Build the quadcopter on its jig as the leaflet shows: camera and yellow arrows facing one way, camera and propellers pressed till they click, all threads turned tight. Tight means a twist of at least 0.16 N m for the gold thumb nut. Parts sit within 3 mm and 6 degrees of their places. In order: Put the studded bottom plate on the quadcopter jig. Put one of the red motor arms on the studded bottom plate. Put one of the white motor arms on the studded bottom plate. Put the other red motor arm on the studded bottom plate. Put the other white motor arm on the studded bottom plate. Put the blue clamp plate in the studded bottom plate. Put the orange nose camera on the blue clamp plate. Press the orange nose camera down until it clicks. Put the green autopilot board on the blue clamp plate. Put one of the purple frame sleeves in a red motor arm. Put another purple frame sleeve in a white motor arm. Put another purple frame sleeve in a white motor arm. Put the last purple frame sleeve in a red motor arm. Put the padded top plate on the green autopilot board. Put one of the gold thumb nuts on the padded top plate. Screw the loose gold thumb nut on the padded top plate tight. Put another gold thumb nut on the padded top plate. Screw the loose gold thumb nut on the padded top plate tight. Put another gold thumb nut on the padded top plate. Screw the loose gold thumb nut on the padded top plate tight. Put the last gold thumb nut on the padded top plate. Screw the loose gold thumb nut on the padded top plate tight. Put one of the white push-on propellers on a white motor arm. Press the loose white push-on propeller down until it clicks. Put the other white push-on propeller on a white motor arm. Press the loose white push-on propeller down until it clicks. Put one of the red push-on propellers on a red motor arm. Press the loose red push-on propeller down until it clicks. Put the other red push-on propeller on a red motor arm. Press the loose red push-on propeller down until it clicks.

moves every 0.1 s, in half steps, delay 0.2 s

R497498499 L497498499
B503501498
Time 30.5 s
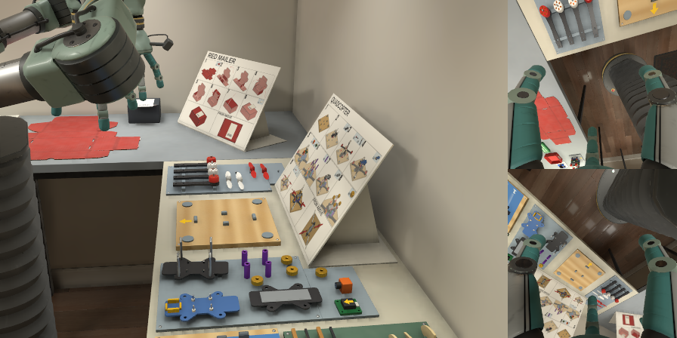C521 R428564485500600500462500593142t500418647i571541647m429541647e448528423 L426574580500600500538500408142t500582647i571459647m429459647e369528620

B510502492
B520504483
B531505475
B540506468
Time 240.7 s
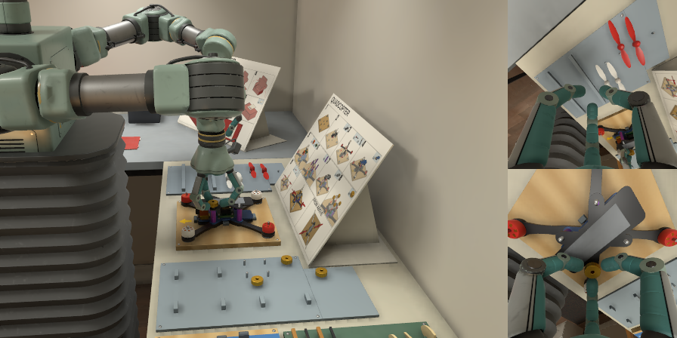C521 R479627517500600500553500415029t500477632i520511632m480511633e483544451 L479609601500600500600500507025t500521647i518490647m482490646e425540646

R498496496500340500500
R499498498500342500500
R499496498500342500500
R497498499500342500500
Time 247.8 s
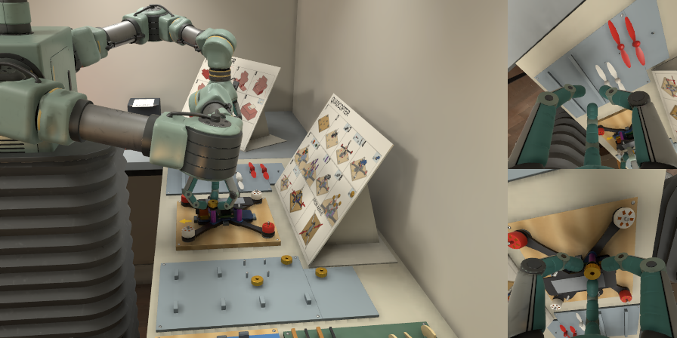C521 R479627517500600500411500546030t500477633i520511633m481512633e482566447 L479609601500600500600500507025t500521647i518490647m482490646e425540646

R499496498500344500500
R498496496500342500500
R498496496500342500500
R498498496500342500500
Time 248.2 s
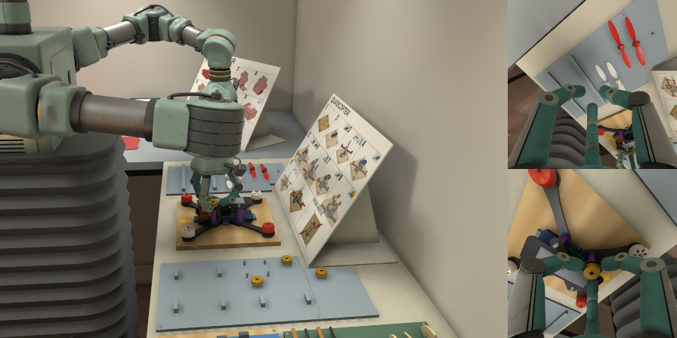C521 R479627517500600500407500464030t500477633i520511633m481512633e483558448 L479609601500600500600500507025t500521647i518490647m482490646e425540646

R497498499500342500500
R497498499500342500500
R497498499500342500500
R499496498500342500500
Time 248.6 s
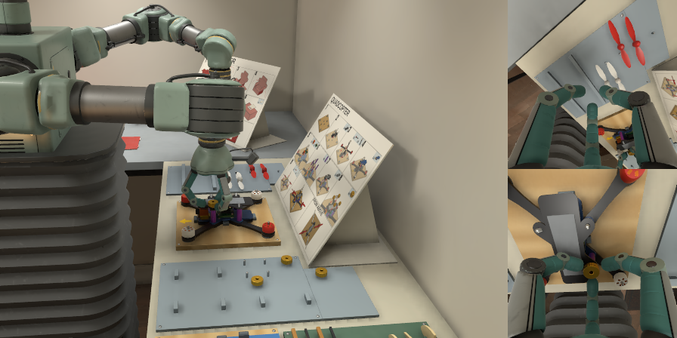C521 R479627517500600500466500406030t500477633i520511633m481512633e483550449 L479609601500600500600500507025t500521647i518490647m482490646e425540646

R498498496500342500500
R498498496500342500500
R498498496500342500500
R499498498500342500500
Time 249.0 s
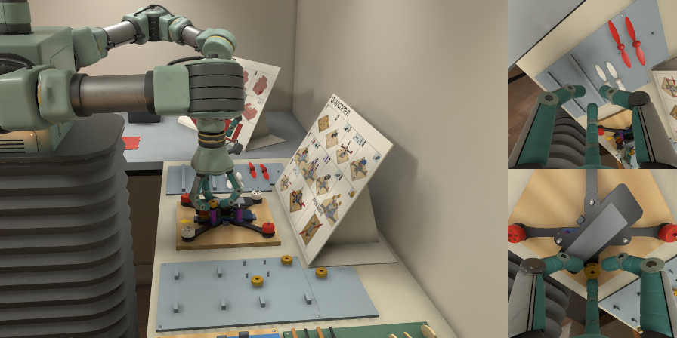C521 R479627517500600500548500412030t500477633i520511633m481512633e483544451 L479609601500600500600500507025t500521647i518490647m482490646e425540646

R499496498500342500500
R499496498500342500500
R499498498500342500500
R497498499500342500500
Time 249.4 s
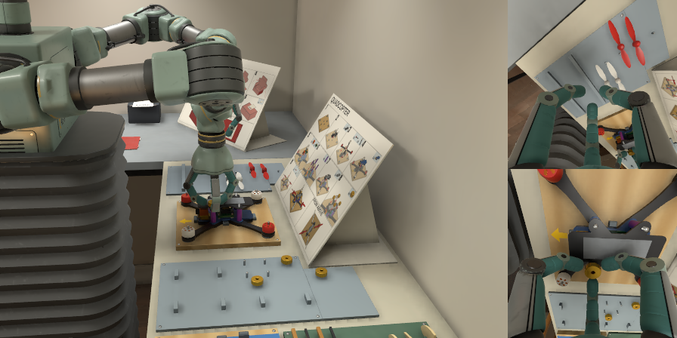C521 R479627517500600500598500478030t500477633i520511633m481512633e483538454 L479609601500600500600500507025t500521647i518490647m482490646e425540646

R496498497500342500500
R498498496500368500500
R498496496500412500500
hold
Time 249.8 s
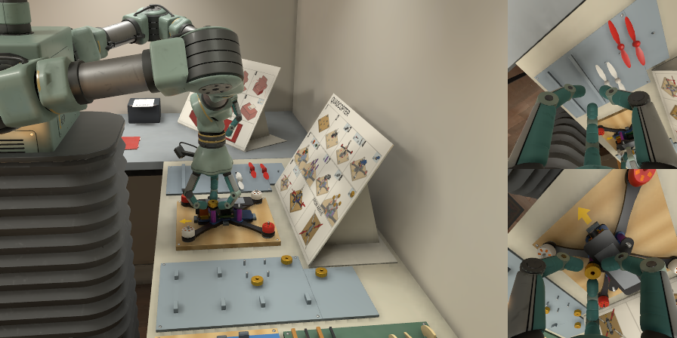C521 R479627517500600500581500559030t500477633i520511633m481512633e482533456 L479609601500600500600500507025t500521647i518490647m482490646e425540646

hold
R497498499
hold
Rt500505500i496498500m504498500
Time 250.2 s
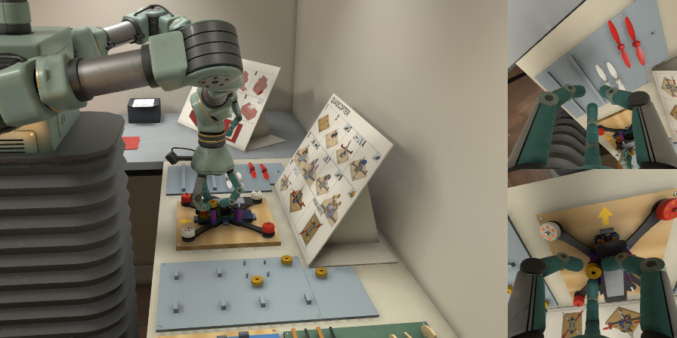C521 R479627517500600500553500585030t500477633i520511633m481512633e482531457 L479609601500600500600500507025t500521647i518490647m482490646e425540646

Rt500512500i489494500m510494500
Rt500507500i494497500m506496500
Rt500502498i496498497m504497497
Rt500504495i492496492m509495492
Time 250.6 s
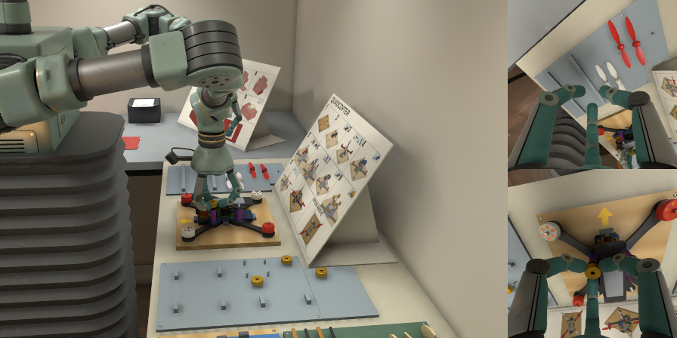C521 R479627517500600500553500585019t500483633i516509634m485509634e482531457 L479609601500600500600500507025t500521647i518490647m482490646e425540646

Rt500509492i486492488m514492487
R498496496500508500500m513492489
R498496496500546500500t500508495i488493491
R498496496500594500500m512493491
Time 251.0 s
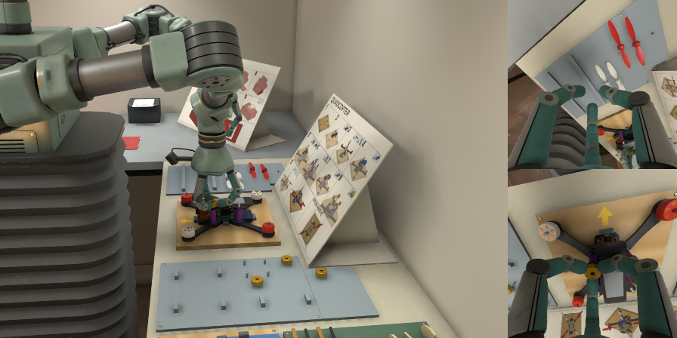C521 R479628517500600500553500585017t500484631i515508631m486509631e482532457 L479609601500600500600500507025t500521647i518490647m482490646e425540646

R498498496502632499500
R498498496502650499500t500506496i489496493m510494493
R498498496502656499500t500505497i490497494m508494494
R499496498500658500500t500506496i489496493m510493493
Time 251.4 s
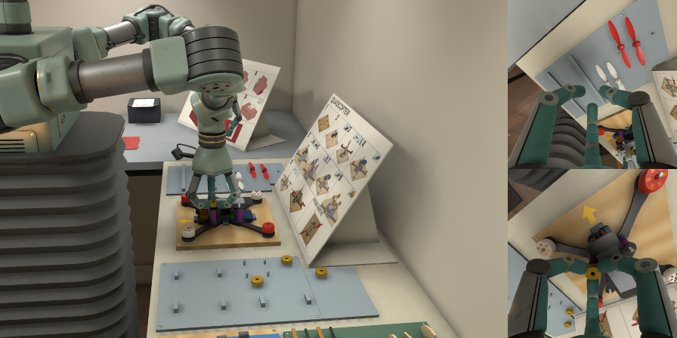C521 R479628517500600500586500551017t500484631i515507631m486509631e482533456 L479609601500600500600500507025t500521647i518490647m482490646e425540646

R499498498500658500500t500507495i487495492m511493492
R499498498500658500500t500508495i486495491m512492491
R498498496502658499500e504544482
R498496496502658499500i487495491
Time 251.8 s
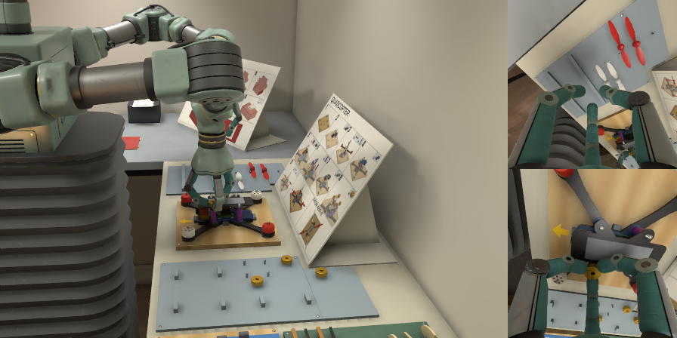C521 R479628517500600500595500470017t500484631i515507631m486509631e483538454 L479609601500600500600500507025t500521647i518490647m482490646e425540646

R498496496502658499500
R498496496500658500500
R496496497500658500500
R496496497500658500500
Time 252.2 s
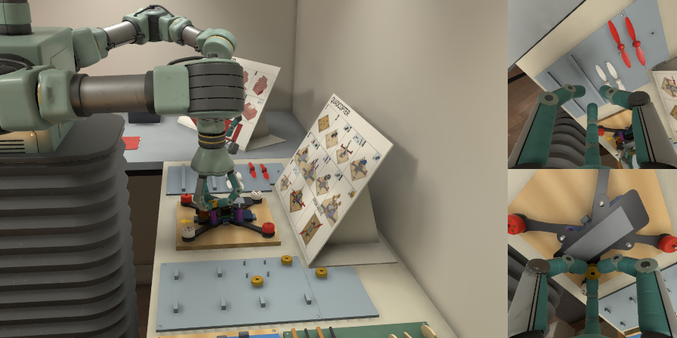C521 R479628517500600500541500409017t500484631i515508631m486508631e483544451 L479609601500600500600500507025t500521647i518490647m482490646e425540646

R498496496500658500500
R498498496502658499500
R498498496502660499500
R496496497502660499500
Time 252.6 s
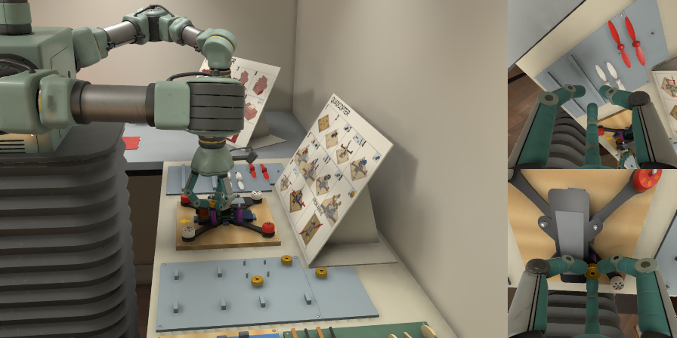C521 R479628517500600500459500409017t500484631i515507631m486508631e483551449 L479609601500600500600500507025t500521647i518490647m482490646e425540646

R496496497501658502500
R496496497501658502500
R498496496500658500500
R498496496500658500500
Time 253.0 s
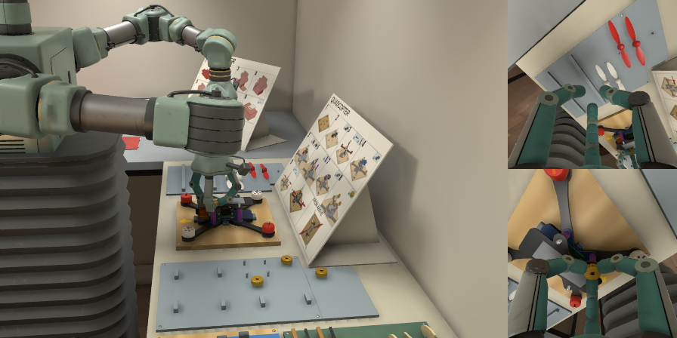C521 R479628517500600500404500471017t500484631i515507631m486508631e483558448 L479609601500600500600500507025t500521647i518490647m482490646e425540646

R496498497500658500500
R496498497500658500500e489560501
R498496496500658500500
R498496496500658500500
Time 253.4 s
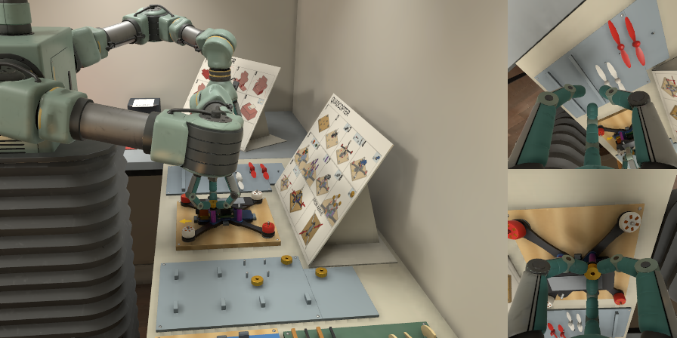C521 R479628517500600500415500553017t500484631i515508631m485508631e482566447 L479609601500600500600500507025t500521647i518490647m482490646e425540646

R498496496500658500500
R496496497502650499500
R496496497502612499500
hold
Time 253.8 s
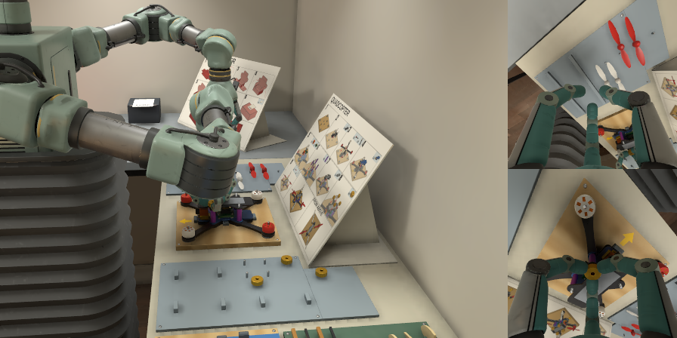C521 R479628517500600500483500599017t500484631i515508631m486508631e480575447 L479609601500600500600500507025t500521647i518490647m482490646e425540646

R498496496500526500500
hold
hold
hold
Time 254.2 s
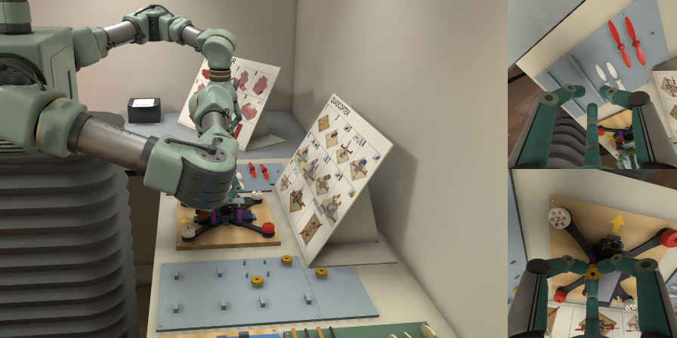C521 R479628517500600500521500598017t500484631i515508631m486508631e479580448 L479609601500600500600500507025t500521647i518490647m482490646e425540646

Rt500504497i493497496m506496496
Rt500501500i499500500m501500500
Rt500498500i501501500m499501500
Rt500497500i502501500m498501500
Rt500496499i503501499m497501499
Rt500497500
hold
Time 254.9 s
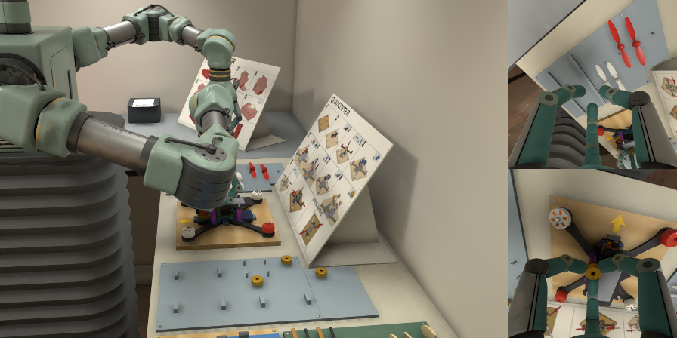C521 R479628517500600500522500598021t500482631i517509632m484510632e479579448 L479609601500600500600500507025t500521647i518490647m482490646e425540646

Rt500498501i501501501m499501501
R497498499500474500500t500498501i501501501m499501501
R497496499500430500500i501502501m499501501
R499496498500386500500t500499501m499500501
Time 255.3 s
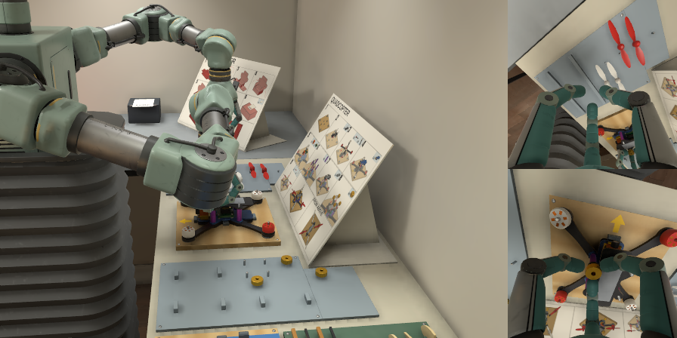C521 R479628517500600500521500598027t500479631i519510631m482511632e479579448 L479609601500600500600500507025t500521647i518490647m482490646e425540646

R499496498500358500500
R499496498500346500500
R498496496500344500500
R498496496500342500500
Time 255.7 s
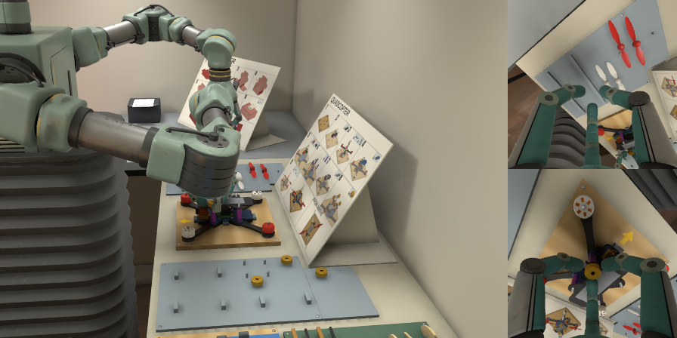C521 R479627517500600500465500594029t500477633i520511632m481511633e480574447 L479609601500600500600500507025t500521647i518490647m482490646e425540646

R498498496500342500500
R497498499500342500500
R497498499500342500500
R497496499500344500500
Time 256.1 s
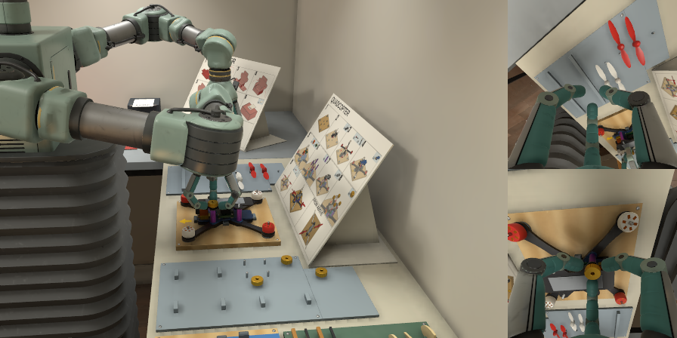C521 R479627517500600500407500536029t500477633i520511632m480511633e482566447 L479609601500600500600500507025t500521647i518490647m482490646e425540646

R498496496500344500500
R498498496500342500500
R499498498500342500500
R499498498500342500500
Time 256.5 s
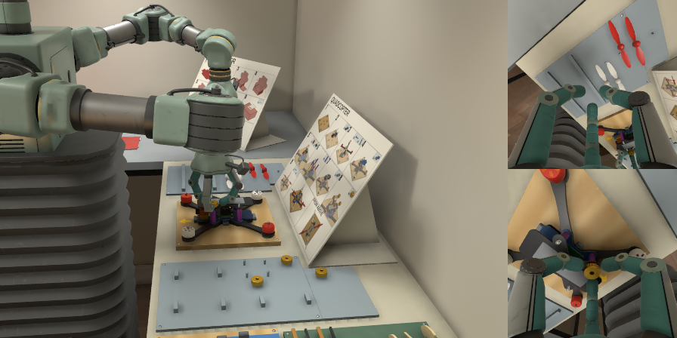C521 R479627517500600500411500454029t500477633i520511632m480511633e483557448 L479609601500600500600500507025t500521647i518490647m482490646e425540646

R499496498500342500500
R497496499500342500500
R496498497500342500500
R496498497500342500500
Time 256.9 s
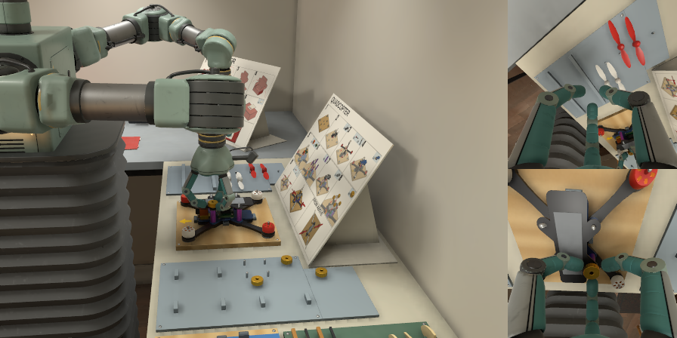C521 R479627517500600500476500403029t500477633i520511632m480511633e483550450 L479609601500600500600500507025t500521647i518490647m482490646e425540646

R498498496500342500500
R499498498500342500500
R499496498500342500500
R499498498500342500500
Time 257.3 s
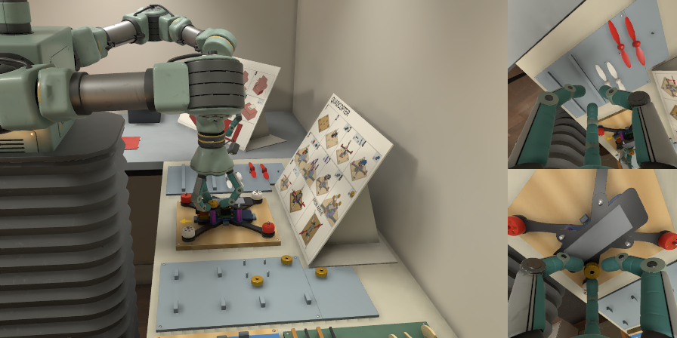C521 R478627517500600500557500418029t500477633i520512632m480511633e483543452 L479609601500600500600500507025t500521647i518490647m482490646e425540646

R498498496500342500500
R498498496500342500500
R499498498500342500500
R499496498500342500500
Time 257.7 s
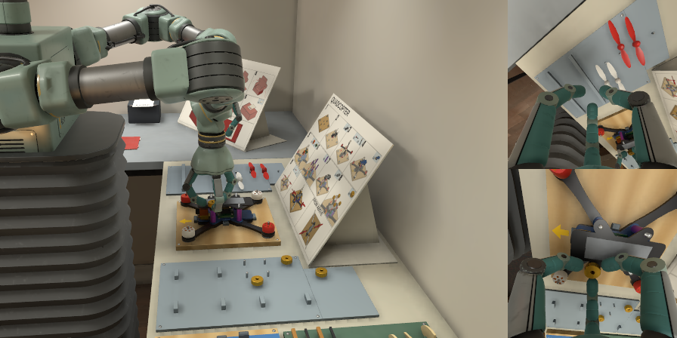C521 R479627517500600500599500488029t500477633i520512632m480511633e483538454 L479609601500600500600500507025t500521647i518490647m482490646e425540646

R497496499500342500500
R499496498500368500500
R496498497500412500500
hold
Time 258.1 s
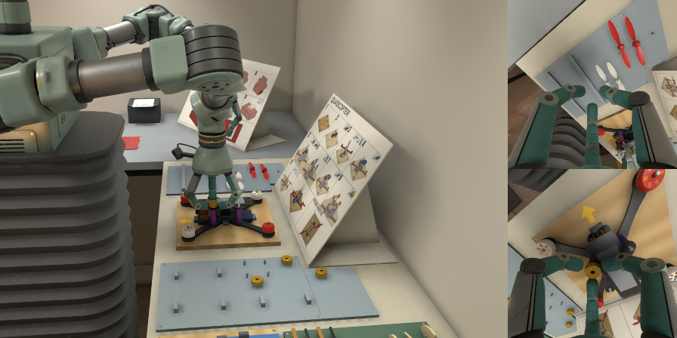C521 R479627517500600500574500567029t500477633i520512632m480511633e482533456 L479609601500600500600500507025t500521647i518490647m482490646e425540646

hold
hold
hold
Rt500505500i497498501m504498500
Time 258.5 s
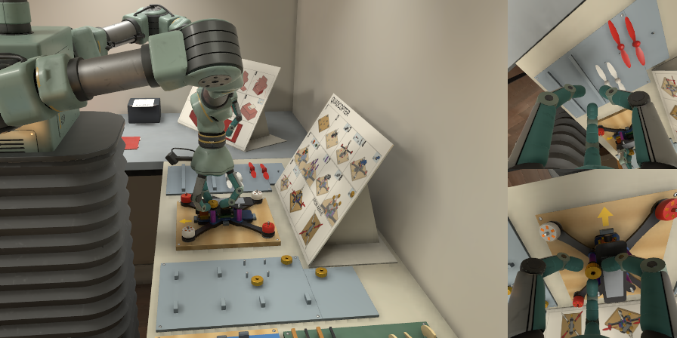C521 R479627517500600500553500585029t500477633i520512632m480511633e482531457 L479609601500600500600500507025t500521647i518490647m482490646e425540646

Rt500512500i490494501m510494500
hold
Rt500500499i498499498m502499498
R499498498t500503495i494496493m507496493
Rt500507492i488493488m513493488
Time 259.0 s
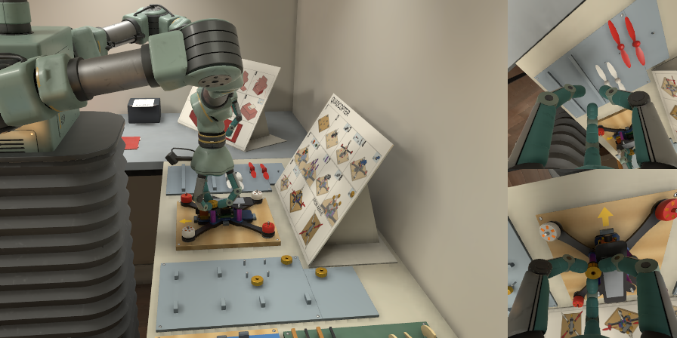C521 R479627517500600500553500585018t500484634i516509634m485509634e481531457 L479609601500600500600500507025t500521647i518490647m482490646e425540646

R499498498500508500500t500510493i486492489m514492489
R498496496500548500500t500508494
R496496497500594500500t500508495i487493491
R496496497500632500500m513493491
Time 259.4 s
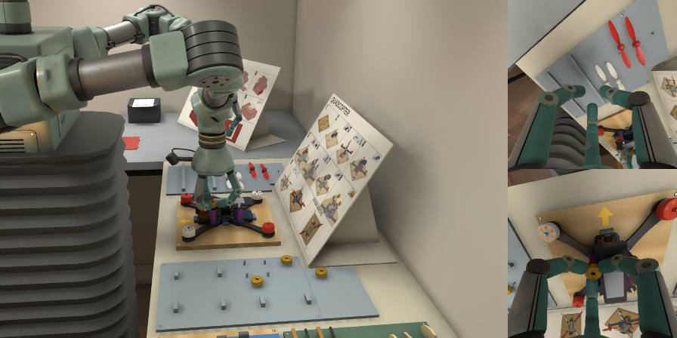C521 R479628517500600500554500584017t500484631i515508631m485508631e482532457 L479609601500600500600500507025t500521647i518490647m482490646e425540646

R497496499500648500500t500506497i489495493m511494493e507534483
R498496496500654500500t500505497i490496494m509495494
R499496498502658499500t500506496i488496493m510494493
R498498496502658499500t500508495i487495491m512493491
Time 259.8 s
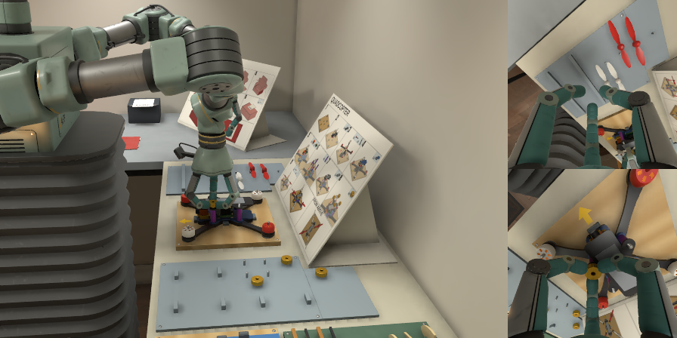C521 R479628517500600500591500542017t500484631i516508631m486508631e482534456 L479609601500600500600500507025t500521647i518490647m482490646e425540646

R499496498500658500500i486494491
R498496496500658500500
R498496496500660500500
R498496496500658500500
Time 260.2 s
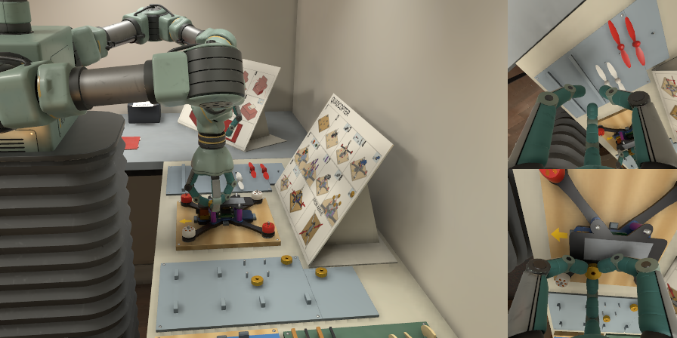C521 R479628517500600500592500461017t500484631i516508631m486508631e483540453 L479609601500600500600500507025t500521647i518490647m482490646e425540646

R498496496500658500500
R498496496500658500500
R498496496500658500500
R498496496500658500500
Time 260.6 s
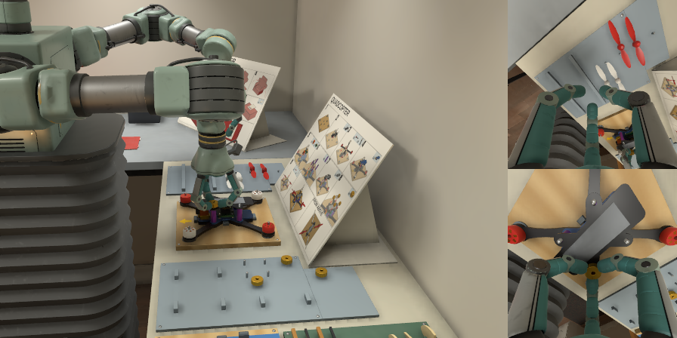C521 R479628517500600500531500405017t500484631i516507631m486508631e483546451 L479609601500600500600500507025t500521647i518490647m482490646e425540646

R498496496500658500500
R496496497500658500500
R496496497500660500500
R495496496500660500500i486496491m512492491
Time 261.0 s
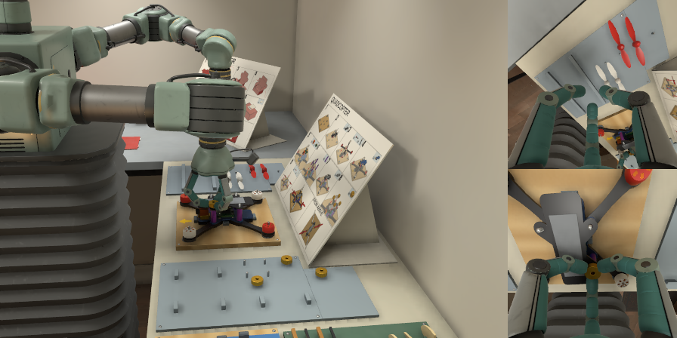C521 R479628517500600500450500414017t500484631i516507631m486508631e483552449 L479609601500600500600500507025t500521647i518490647m482490646e425540646

R495496496500658500500
R495496496500658500500
R495496496500658500500
R495496496500658500500
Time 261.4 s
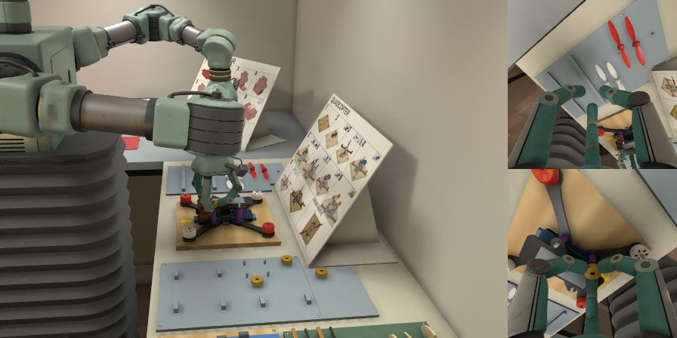C521 R479628517500600500402500481017t500484631i515508631m485507631e483559448 L479609601500600500600500507025t500521647i518490647m482490646e425540646

R496496497500658500500
R496496497500658500500e489560501
R498496496500658500500
R498496496500658500500i488494492m514494491
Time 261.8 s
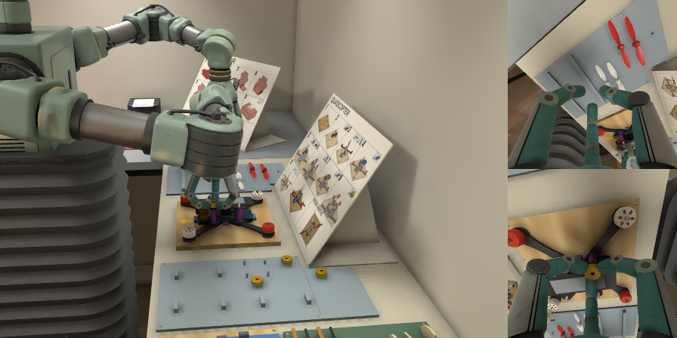C521 R479628517500600500421500561017t500484631i514509631m485507632e482567447 L479609601500600500600500507025t500521647i518490647m482490646e425540646

R498496496500650500500
R496496497500610500500
R496496497502564499500
hold
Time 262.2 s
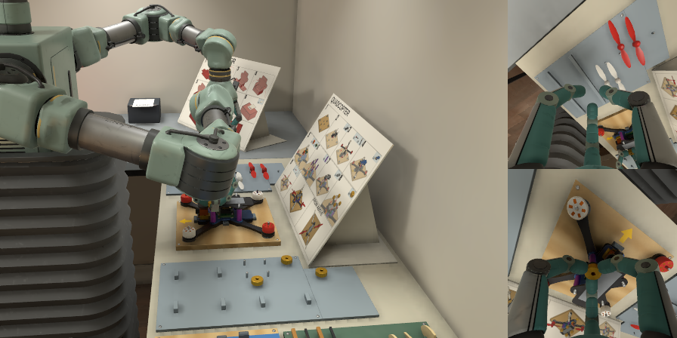C521 R479628517500600500493500600017t500484631i515508632m485508632e480576447 L479609601500600500600500507025t500521647i518490647m482490646e425540646

hold
R499496498500502500500
hold
hold
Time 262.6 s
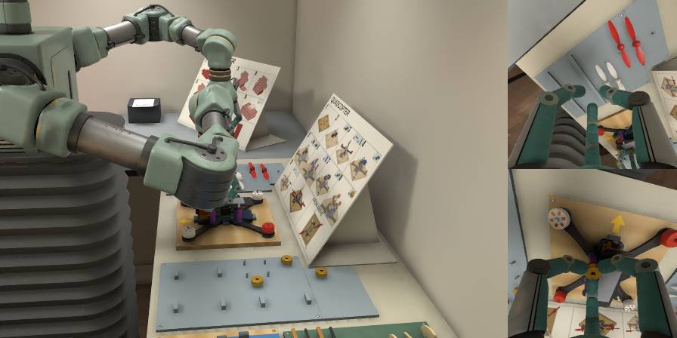C521 R479628517500600500521500598017t500484631i515508632m486508632e479579448 L479609601500600500600500507025t500521647i518490647m482490646e425540646

hold
Rt500504498i493497496m507496496
Rt500500499i499500500m501500500
Rt500498500i501501500m499501500
Rt500497500i502501500m498501500
Rt500497499i502502499m497502499
Rt500497500i502502500
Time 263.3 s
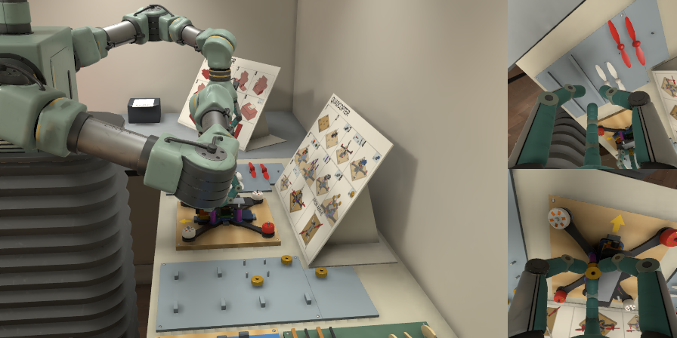C521 R479628517500600500521500598020t500482632i517509632m484509632e479579448 L479609601500600500600500507025t500521647i518490647m482490646e425540646

Ri502501500m498501500
Rt500498501m498501501
R496498497500474500500t500498501i501501500
R496496497500430500500
R498496496500386500500
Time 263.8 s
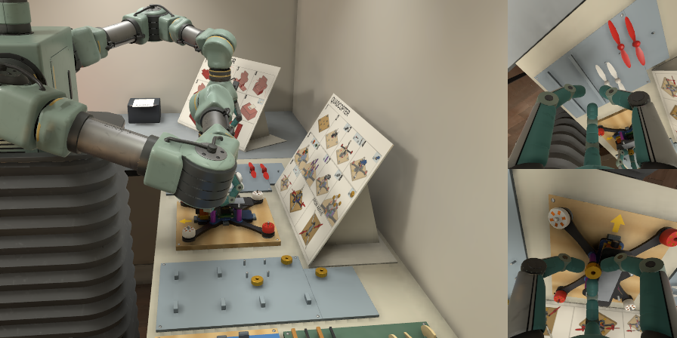C521 R479628517500600500521500598027t500479632i519511632m482511632e479579448 L479609601500600500600500507025t500521647i518490647m482490646e425540646

R499496498500358500500
R499496498500348500500
R499498498500344500500
R498498496500344500500
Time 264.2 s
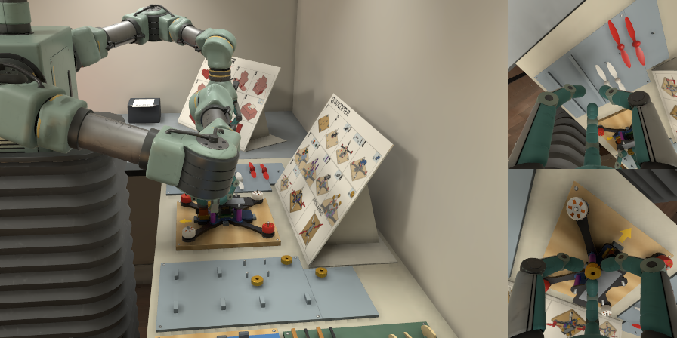C521 R479627517500600500475500597029t500478632i520511632m481511632e480574447 L479609601500600500600500507025t500521647i518490647m482490646e425540646

R498498496500344500500
R496496497500344500500
R497496499500344500500
R497496499500344500500
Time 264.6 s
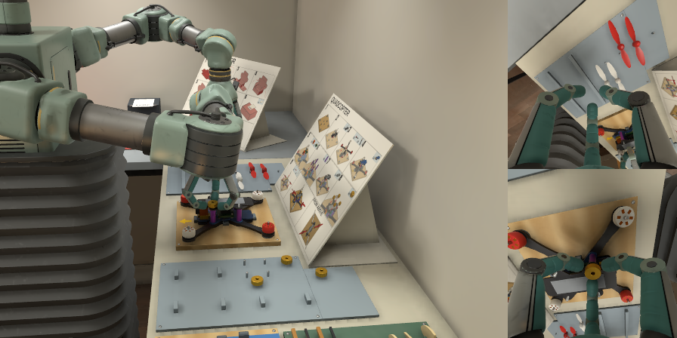C521 R479628517500600500411500546029t500478632i520512632m481511633e482565447 L479609601500600500600500507025t500521647i518490647m482490646e425540646

R499498498500344500500
R499498498500344500500
R498498496500344500500
R498496496500342500500
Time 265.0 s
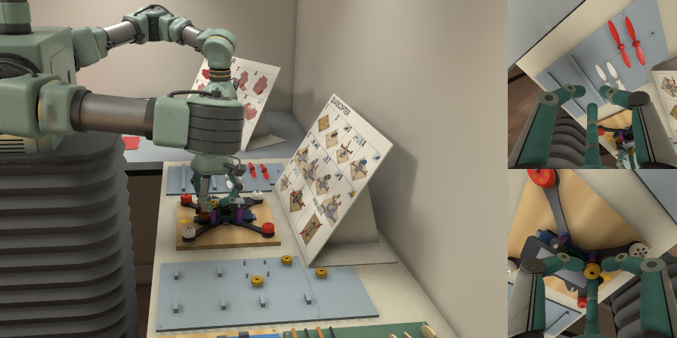C521 R479627517500600500406500465029t500478632i520512632m481511633e483557448 L479609601500600500600500507025t500521647i518490647m482490646e425540646

R499496498500342500500
R499496498500342500500
R497498499500344500500
R498498496500344500500
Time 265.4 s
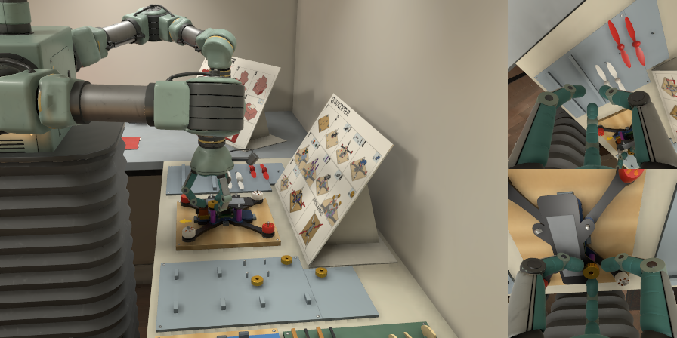C521 R479627517500600500464500407029t500478632i520512632m481511633e483550450 L479609601500600500600500507025t500521647i518490647m482490646e425540646

R498498496500344500500
R498498496500344500500
R497498499500344500500
R497498499500344500500
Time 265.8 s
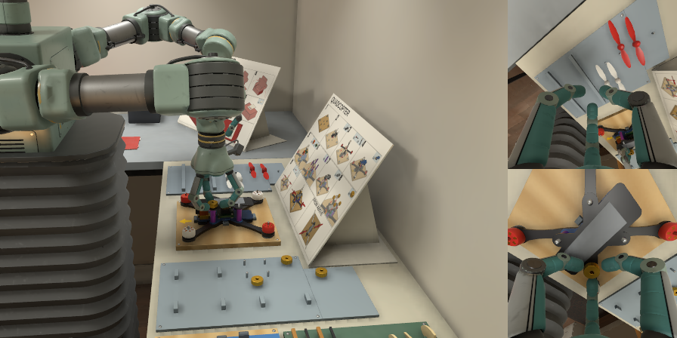C521 R479627517501600500546500411029t500478632i520512632m481511633e483543452 L479609601500600500600500507025t500521647i518490647m482490646e425540646

R499498498500342500500
R499496498500342500500
R499496498500342500500
R498496496500344500500
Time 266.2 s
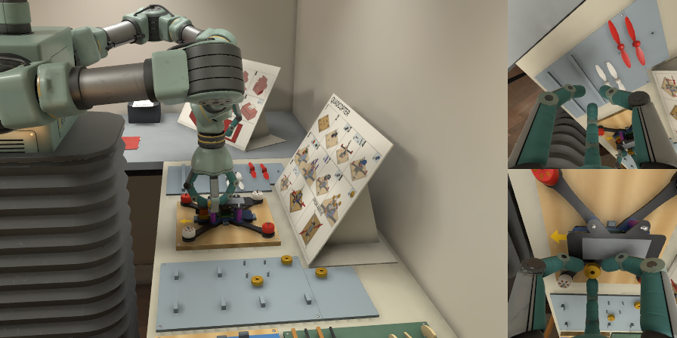C521 R479628517500600500597500475029t500478632i520512632m481511633e483538454 L479609601500600500600500507025t500521647i518490647m482490646e425540646

R498498496500344500500
R498498496500368500500
R497498499500412500500
hold
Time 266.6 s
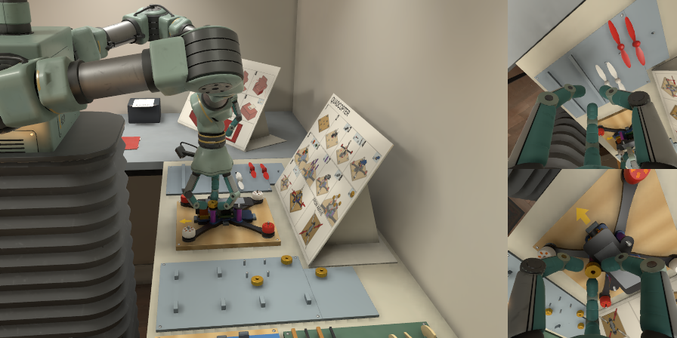C521 R479627517500600500583500555029t500478632i520512632m481511633e482533456 L479609601500600500600500507025t500521647i518490647m482490646e425540646

hold
hold
hold
Rt500505500i497498500m504498500
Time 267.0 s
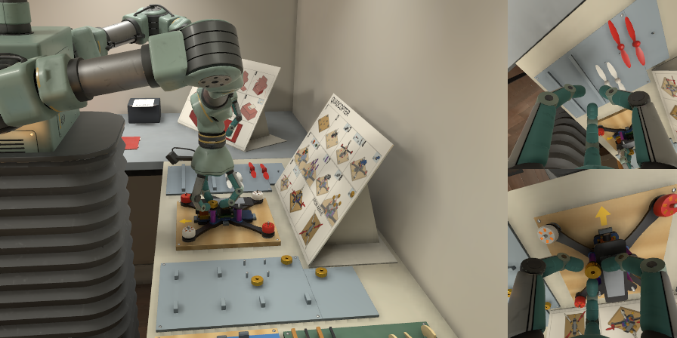C521 R479627517500600500557500582029t500478632i520512632m481511633e482531457 L479609601500600500600500507025t500521647i518490647m482490646e425540646

Rt500512500i490494500m510494500
hold
Rt500499499i499499499m501499498
Rt500502495i495497494m506497493
